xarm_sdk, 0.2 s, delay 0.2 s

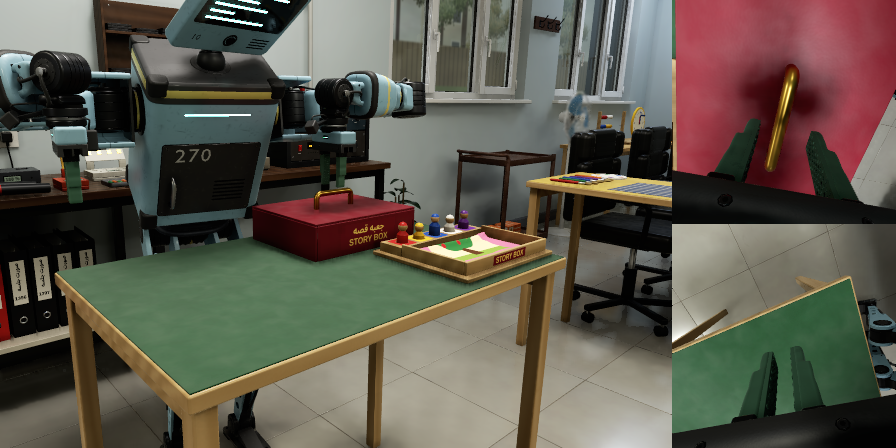R 469 -363 172, 0 1 -100, -100 -1 0, 15. L 379 214 147, 0 -1 -100, -98 -18 1, 46. Base. Camera 1509 -438 343, -84 49 -23, 50 86 1
right.set_servo_cartesian([469.1, -363.3, 172.0, 179.9, 0.5, -89.4])
right.set_gripper_position(112)
left.set_servo_cartesian([379.4, 213.8, 147.3, 179.7, -0.2, -79.7])
left.set_gripper_position(353)
base.move(0.0, 0.0, 0.0)

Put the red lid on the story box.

right.set_servo_cartesian([469.5, -363.7, 171.7, 179.8, 0.5, -89.4])
left.set_servo_cartesian([379.3, 218.1, 118.3, 179.7, -0.2, -79.7])
base.move(0.1, 0.1, 0.0)
